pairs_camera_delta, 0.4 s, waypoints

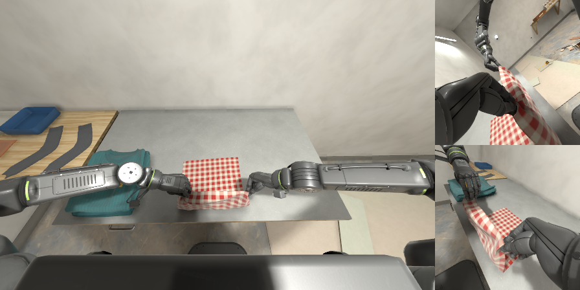R 115 173 522, -33 81 48, -53 -58 62, 0, tips 12 39 105, 18 44 106, 2 40 105, -10 38 102, -23 40 92. L -114 182 534, 33 59 73, -94 19 27, 0, tips 13 -31 105, 18 -42 105, 5 -41 106, -11 -38 102, -23 -40 91. Base. Head 0 52. Camera 1530, 0 -62 -79

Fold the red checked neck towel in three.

R: position x=+1 y=+38 z=+18 rotation rx=-0.5 ry=-0.9 rz=-0.5 thumb thumb_x=+5 thumb_y=+35 thumb_z=-20 index index_x=-3 index_y=-23 index_z=-11 middle middle_x=+3 middle_y=-10 middle_z=-6 ring ring_x=+0 ring_y=+1 ring_z=+0 little little_x=+0 little_y=+0 little_z=+0 | L: position x=+0 y=+37 z=+17 rotation rx=-1.6 ry=-1.2 rz=+0.8 thumb thumb_x=+5 thumb_y=-36 thumb_z=-21 index index_x=-2 index_y=+21 index_z=-11 middle middle_x=+0 middle_y=+11 middle_z=-6 ring ring_x=+0 ring_y=-1 ring_z=+0 little little_x=+0 little_y=+0 little_z=+0 | base forward=+0 left=+0 turn_left=+0.0
